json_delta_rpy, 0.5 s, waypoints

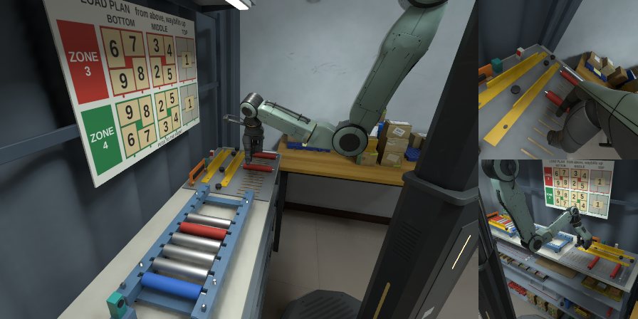R 475 250 968, -14 11 -98, 77 -62 -18, 20, tips 20 29 148, 20 83 150, 8 53 89, -13 48 79. Base. Camera -343 676 1385, 83 -38 -41, -41 -91 2

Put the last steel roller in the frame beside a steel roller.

{"arm": {"position": {"x": 141.9, "y": -135.9, "z": -10.8}, "rotation": {"roll": -4.4, "pitch": -5.7, "yaw": 0.7}, "thumb": {"thumb_x": 0.3, "thumb_y": 0.1, "thumb_z": 0.1}, "index": {"index_x": -0.1, "index_y": -0.3, "index_z": -0.1}, "middle": {"middle_x": -0.1, "middle_y": 0.3, "middle_z": -0.2}, "ring": {"ring_x": -0.1, "ring_y": 0.5, "ring_z": 0.2}}}
